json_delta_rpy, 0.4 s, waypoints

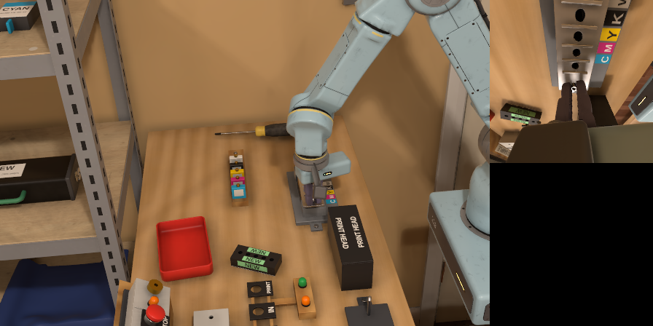R 454 -24 909, 0 -1 -100, -97 -26 0, 7. Base. Camera 592 1047 1755, -1 -82 -57, -100 5 -7

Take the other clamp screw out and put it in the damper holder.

{"arm": {"position": {"x": -2.7, "y": 2.7, "z": 1.1}, "rotation": {"roll": 0.4, "pitch": 0.2, "yaw": 54.6}, "grip": 0.00}, "base": {"forward": 0.0, "left": 0.1, "turn_left": 0.0}}
